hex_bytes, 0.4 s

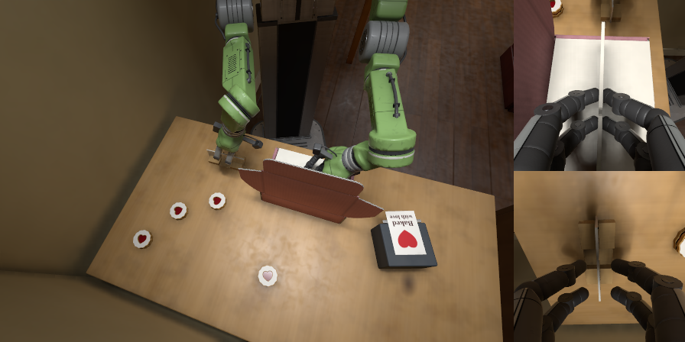R -138 685 402, -28 96 9, -32 0 -95, 26, tips 18 -21 147, 18 21 147, -18 21 147, -18 -21 147. L 111 650 295, -50 85 16, 32 0 95, 0, tips 18 8 146, 18 -6 147, -18 -6 147, -18 8 146. Base. Camera 1561, -6 90 43, 100 6 0

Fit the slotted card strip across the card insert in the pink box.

7FC7F19AA800800800E5D8008568008007B38018007B380180084D80175A7F89127FD7F87F5FFF800800800800800800800800800800800800800800800
